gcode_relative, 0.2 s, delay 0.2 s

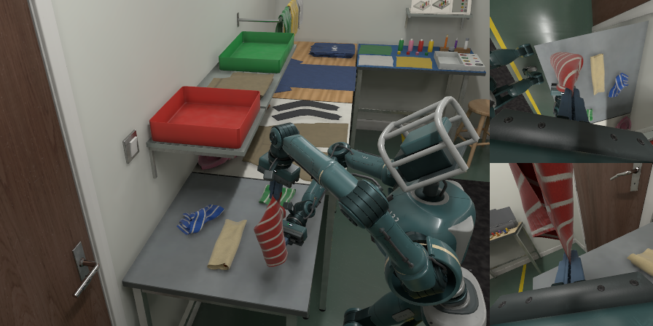R 456 43 111, 32 93 -18, 94 -33 -1, 2. L 455 71 352, 13 -10 -99, 90 -40 16, 2. Base. Camera 261 1128 1095, 22 -83 -51, -97 -24 -3

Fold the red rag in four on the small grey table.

T1 G91 G1 X0.2 Y-8.9 Z8.2 A-3.6 B0.9 C0.6 S0.2
T2 G91 G1 X0.3 Y4.5 Z-1.6 A0.8 B0.1 C-3.8 S0.7
